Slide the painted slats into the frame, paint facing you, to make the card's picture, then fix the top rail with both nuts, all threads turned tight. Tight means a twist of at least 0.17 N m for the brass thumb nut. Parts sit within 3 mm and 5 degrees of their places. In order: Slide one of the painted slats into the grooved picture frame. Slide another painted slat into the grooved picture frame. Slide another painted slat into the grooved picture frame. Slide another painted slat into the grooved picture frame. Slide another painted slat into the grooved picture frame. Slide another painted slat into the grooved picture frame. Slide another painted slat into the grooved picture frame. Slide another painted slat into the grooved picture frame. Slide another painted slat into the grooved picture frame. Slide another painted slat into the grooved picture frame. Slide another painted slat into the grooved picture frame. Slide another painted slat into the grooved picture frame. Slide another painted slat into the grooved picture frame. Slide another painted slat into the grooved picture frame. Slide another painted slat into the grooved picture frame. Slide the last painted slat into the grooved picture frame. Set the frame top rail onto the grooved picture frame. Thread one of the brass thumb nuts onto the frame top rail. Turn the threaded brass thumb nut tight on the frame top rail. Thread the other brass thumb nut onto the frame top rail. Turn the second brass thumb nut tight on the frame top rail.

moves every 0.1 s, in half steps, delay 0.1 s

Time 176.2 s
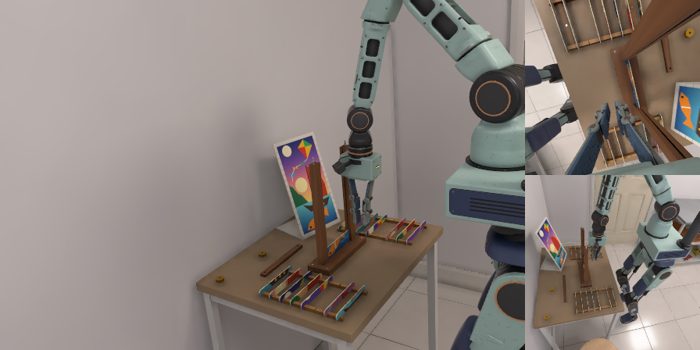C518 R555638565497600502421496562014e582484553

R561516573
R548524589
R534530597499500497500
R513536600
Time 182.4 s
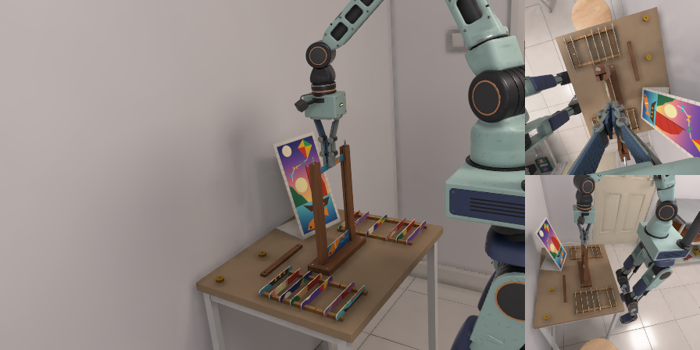C518 R532600569500600500421500561001e596473545

R499606502
R500608500503500504500
R498606499
R498606499
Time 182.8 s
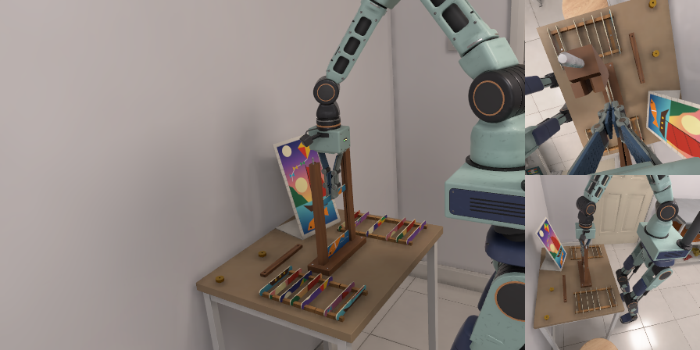C518 R533622569498600502421497562001e585482553

R497602501
R499594502
R499570502
R500546500500498500510
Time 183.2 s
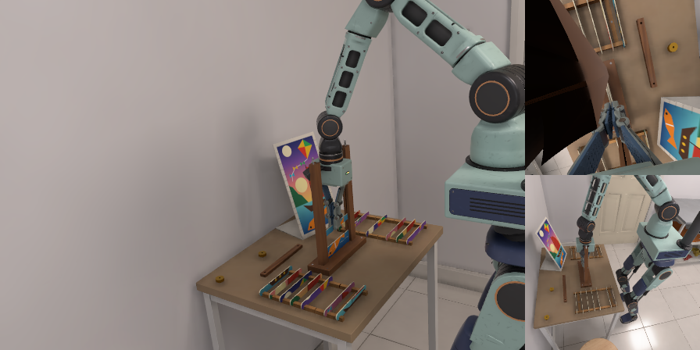C518 R532645569498600502422497562001e571496559

R499522502500498500508
hold
hold
hold
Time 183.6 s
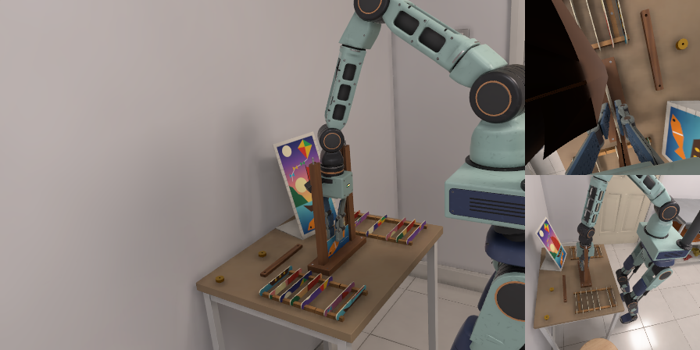C518 R532651569497600502421497561014e567500560

hold
R501462498
R500422500
R501396503
